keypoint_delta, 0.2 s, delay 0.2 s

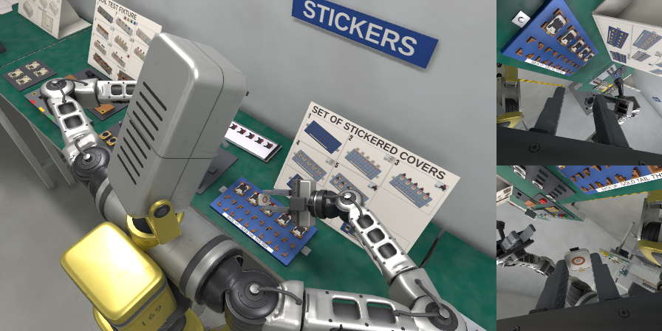R 48 734 509, -88 35 33, -2 65 -76, 29. L -85 724 680, 63 56 -54, 73 -67 15, 36. Base. Camera 899, 0 76 65, 100 0 0

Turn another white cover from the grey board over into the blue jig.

R508497497513567464536553467 L500504542472554515462543542 B500500500
